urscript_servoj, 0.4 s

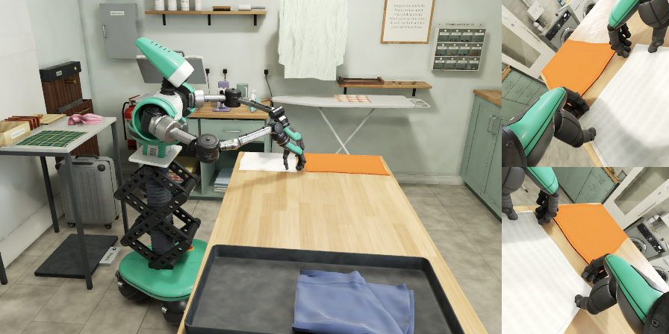R joints 79 28 -66 74 56 -67 23, 661 -94 163, -4 -2 -100, 94 34 -4, 36, tips 15 22 124, 21 72 125, 4 72 125, -13 73 122, -28 74 109. L joints 96 32 -92 76 72 -54 30, 657 97 162, -3 1 -100, -94 35 4, 36, tips 15 -21 124, 21 -72 125, 4 -72 125, -12 -72 122, -28 -75 109. Torso joints 219. Base. Camera 661 -1931 879, -10 93 -37, 99 11 0
servoj([1.3786, 0.4827, -1.1467, 1.2966, 0.9689, -1.1673, 0.3981]) # right
rq_move(161) # right
set_thumb([0.015, 0.022, 0.124]) # right
set_index([0.021, 0.072, 0.125]) # right
set_middle([0.004, 0.072, 0.125]) # right
set_ring([-0.013, 0.073, 0.122]) # right
set_little([-0.028, 0.074, 0.109]) # right
servoj([1.6680, 0.5593, -1.6079, 1.3261, 1.2541, -0.9457, 0.5151]) # left
rq_move(161) # left
set_thumb([0.015, -0.021, 0.124]) # left
set_index([0.021, -0.072, 0.125]) # left
set_middle([0.004, -0.072, 0.125]) # left
set_ring([-0.012, -0.072, 0.122]) # left
set_little([-0.028, -0.075, 0.109]) # left
set_torso([0.219])
set_base([0.000, 0.000, 0.0000])

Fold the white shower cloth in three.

servoj([1.3735, 0.4898, -1.1485, 1.3090, 0.9712, -1.1752, 0.4010]) # right
rq_move(197) # right
set_thumb([0.015, 0.029, 0.124]) # right
set_index([0.021, 0.065, 0.126]) # right
set_middle([0.004, 0.063, 0.125]) # right
set_ring([-0.013, 0.063, 0.122]) # right
set_little([-0.028, 0.065, 0.109]) # right
servoj([1.6650, 0.5646, -1.6105, 1.3331, 1.2572, -0.9514, 0.5121]) # left
rq_move(196) # left
set_thumb([0.015, -0.029, 0.124]) # left
set_index([0.021, -0.066, 0.126]) # left
set_middle([0.004, -0.064, 0.125]) # left
set_ring([-0.012, -0.064, 0.122]) # left
set_little([-0.028, -0.066, 0.109]) # left
set_base([0.000, 0.000, -0.0001])
